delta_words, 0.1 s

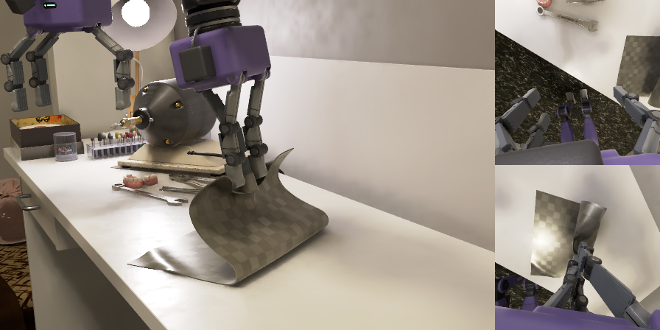R -10 176 787, 17 98 -10, 85 -20 -49, 0. L -234 110 905, 0 100 0, 95 0 -31, 128. Camera 1025, -1 21 98, 100 4 0

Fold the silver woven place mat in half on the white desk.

R left 32 down 26 away 18 tipnear 1 tipright 1 L right 0 tipaway 0
